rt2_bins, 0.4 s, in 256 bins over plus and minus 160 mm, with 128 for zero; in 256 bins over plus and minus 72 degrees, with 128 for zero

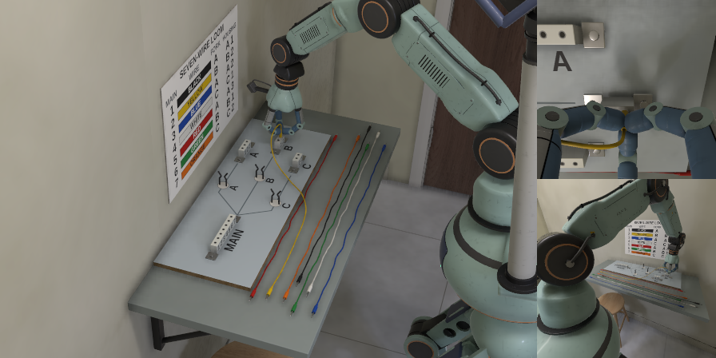R 549 -239 50, 7 0 -100, -49 -87 -4, 2, tips 0 -10 133, 6 3 132, -8 6 133. Base. Camera -9 1444 1254, 26 -75 -61, -94 -34 2

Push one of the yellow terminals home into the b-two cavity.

0 128 128 128 128 128 128 214 128 116 133 142 136 135 114 136 135 128 128 128
